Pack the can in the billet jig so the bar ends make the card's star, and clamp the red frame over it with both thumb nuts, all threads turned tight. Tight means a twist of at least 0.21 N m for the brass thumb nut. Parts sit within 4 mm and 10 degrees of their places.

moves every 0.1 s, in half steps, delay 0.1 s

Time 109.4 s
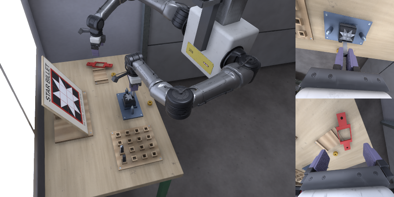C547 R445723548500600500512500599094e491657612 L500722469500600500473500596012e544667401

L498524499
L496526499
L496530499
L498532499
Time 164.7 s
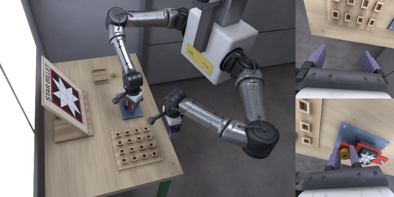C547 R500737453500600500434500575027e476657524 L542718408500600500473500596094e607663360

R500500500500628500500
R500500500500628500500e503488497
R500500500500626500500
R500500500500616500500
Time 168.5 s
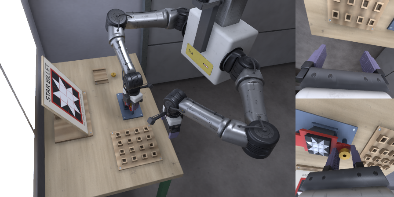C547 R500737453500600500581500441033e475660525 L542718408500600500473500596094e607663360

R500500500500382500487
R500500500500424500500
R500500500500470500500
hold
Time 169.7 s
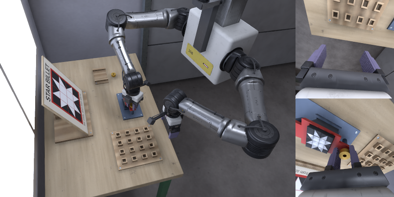C547 R500737453500600500568500427027e475660525 L542718408500600500473500596094e607663360

R500500500500622500500
R500500500500622500500e500498500
R500500500500622500500
R501500498500622500500e502496494
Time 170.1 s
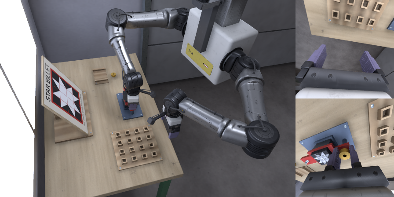C547 R500737453500600500488500401027e475660525 L542718408500600500473500596094e607663360

R501500498500620500500
R501500498500622500500e501492498
R501500498500622500500
R501500498500622500500
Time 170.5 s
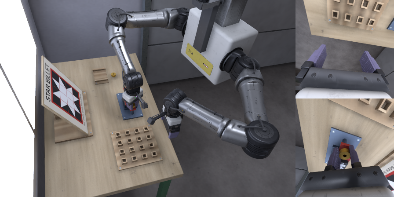C547 R500737453500600500416500445027e476659524 L542718408500600500473500596094e607663360

R501500498500622500500e500498500
R501500498500622500500e501490498
R501500498500616500500
R501500498500594500500
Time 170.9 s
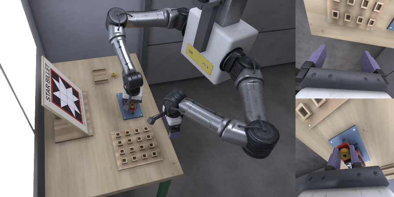C547 R500737453500600500402500518027e476658524 L542718408500600500473500596094e607663360

R500500497500570500500e501494498
R498500499500558500500
R498500499500554500500
R500500500500554500500
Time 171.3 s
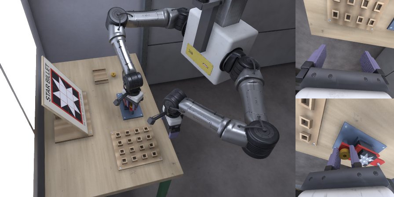C547 R500737453500600500425500567027e476658523 L542718408500600500473500596094e608663360

R502500501500554500500
R502500501500554500500
R500500500500554500504e501492498
R500500500500554500500
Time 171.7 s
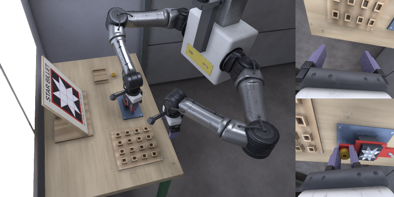C547 R500737453500600500456500590026e476657523 L542718408500600500473500596094e608663360

R500500500500552500500
R500500500500534500500
hold
hold
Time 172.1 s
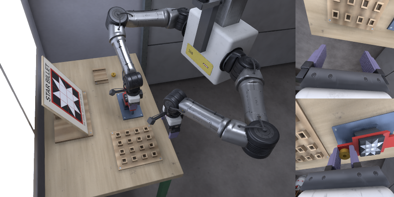C547 R500737453500600500477500597026e476657523 L542718408500600500473500596094e608663360

R500500500500504500500
hold
hold
R500500500500502500514
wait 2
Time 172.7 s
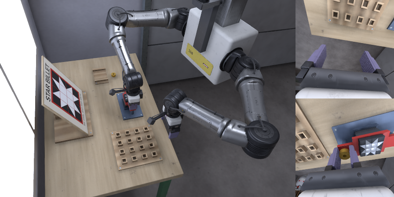C547 R500737453500600500478500598026e476657523 L542718408500600500473500596094e607663360

hold
hold
hold
R500496500
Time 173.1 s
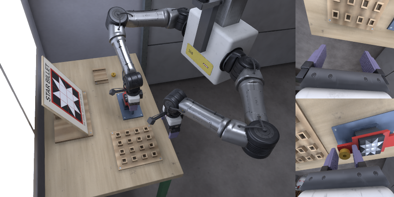C547 R500738453500600500479500598040e476657523 L542718408500600500473500596094e607663360

R499476502500498500500
R495456512500490500500
R478462550500458500503e487470558
R462482592500424500500e478480595
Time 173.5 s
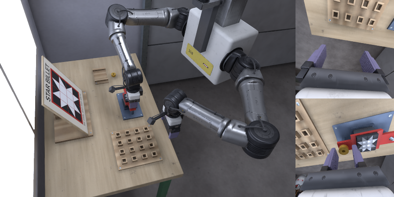C547 R498731457500600500467500594040e475653529 L542718408500600500473500596094e608663360

R451496620500404500500e477490621
R447498624500398500500
R447500624500396500503
R449500623502396501500
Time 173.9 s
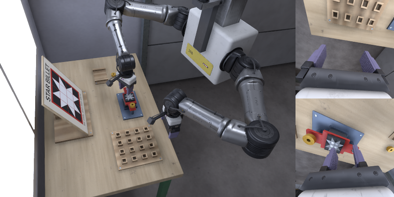C547 R489730478500600499419500558043e472652548 L542718408500600500473500596094e608663360

R449500623502396501500e513500628
R449502623503396500500e521500628
R449504620501398498500e530508627
R451512617500400500500
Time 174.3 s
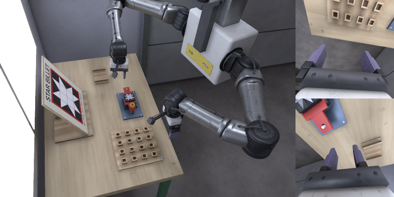C547 R479730504500600500401500488043e474652576 L542718408500600500473500596094e608663360

R459540602500412500500e534544601
R467568583502428501500e525552569
R478576550502456501500
R489562522502480501500
